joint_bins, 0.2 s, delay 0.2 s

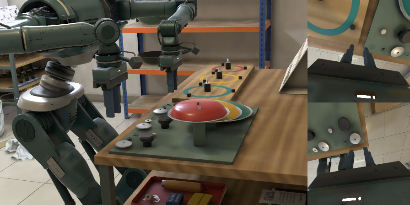R joints 71 87 -69 119 -91 91 -148, 351 -398 114, 1 -1 -100, -1 -100 1, 29. L joints 89 28 -99 116 -95 82 -91, 361 61 59, 0 0 -100, 1 -100 0, 29. Torso joints 324. Base. Camera 869 -1436 461, -35 90 -28, 94 35 -6

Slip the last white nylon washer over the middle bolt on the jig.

128 127 128 128 128 129 129 68 128 129 128 128 128 128 127 68 128 128 105 128
